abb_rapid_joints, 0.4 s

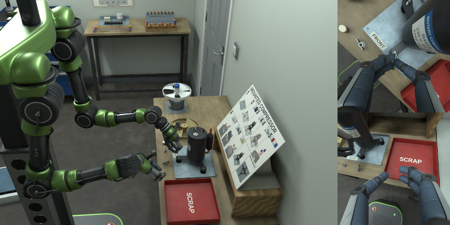R joints -1 -20 125 51 -78 60, 462 -106 982, 68 19 -71, 27 -96 0, 23, tips 0 -20 145, 12 19 147, -12 19 147. L joints -13 -1 105 15 -57 142, 552 108 917, 26 9 -96, 71 -69 13, 0, tips 0 8 145, 12 -5 146, -12 -8 146. Torso joints 711. Base. Camera 419 -1080 2017, 6 81 -59, 100 -8 1
T_ROB_R: MoveAbsJ [-1.2,-20.0,125.1,50.7,-77.9,59.8], vmax, fine, tool0;
T_ROB_R: g_MoveTo 22.8;
T_ROB_R: Set_thumb [0.0,-20.5,145.5];
T_ROB_R: Set_index [11.5,19.4,146.9];
T_ROB_R: Set_middle [-11.5,19.4,146.6];
T_ROB_L: MoveAbsJ [-13.0,-1.2,105.0,14.9,-56.7,141.9], vmax, fine, tool0;
T_ROB_L: g_MoveTo 0.0;
T_ROB_L: Set_thumb [0.0,7.9,144.7];
T_ROB_L: Set_index [11.5,-5.2,146.1];
T_ROB_L: Set_middle [-11.5,-7.9,146.4];
Set_torso [711.0];
Set_base [0.0,0.0,0.0];

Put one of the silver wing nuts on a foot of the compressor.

T_ROB_R: MoveAbsJ [-1.1,-20.0,125.1,50.7,-77.9,59.8], vmax, fine, tool0;
T_ROB_R: Set_thumb [0.0,-20.7,145.5];
T_ROB_R: Set_index [11.5,19.6,147.3];
T_ROB_R: Set_middle [-11.5,18.9,146.5];
T_ROB_L: MoveAbsJ [-13.7,-0.9,101.8,17.9,-54.1,138.3], vmax, fine, tool0;
T_ROB_L: Set_thumb [0.0,2.6,142.6];
T_ROB_L: Set_index [11.5,-0.6,144.2];
T_ROB_L: Set_middle [-11.5,-1.1,143.5];
Set_base [0.0,0.1,0.0];
